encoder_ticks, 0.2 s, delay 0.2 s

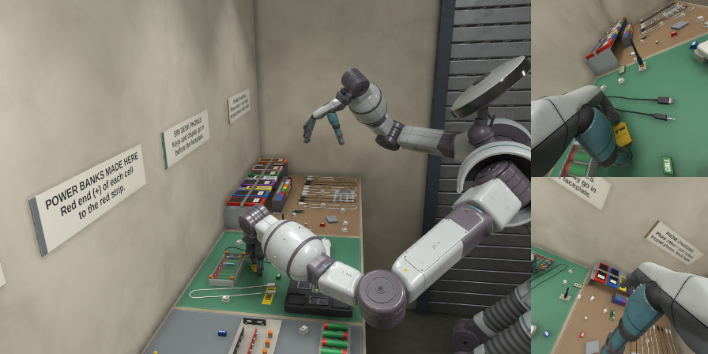R joints 113 35 -48 114 61 -114 60, 692 -102 380, 0 0 -100, 100 0 0, 119, tips 21 -14 152, 30 130 154, 6 130 155. L joints 76 49 -37 88 79 -72 -28, 806 318 20, 0 0 -100, -64 77 0, 41, tips 22 -16 153, 21 -100 155, 9 -54 93. Torso joints 413. Base. Camera 195 1487 773, 41 -86 -31, -91 -42 -4
3331,2443,1498,3341,2744,754,2726,119,21,-14,152,30,130,154,6,130,155,2911,2605,1624,3051,2947,1234,1726,41,22,-16,153,21,-100,155,9,-54,93,413,0,0,2048

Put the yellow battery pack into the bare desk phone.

3331,2443,1498,3340,2744,754,2725,119,21,-14,152,30,130,154,6,130,155,2912,2605,1624,3050,2946,1234,1726,34,22,-20,153,21,-95,155,9,-54,93,413,0,0,2048
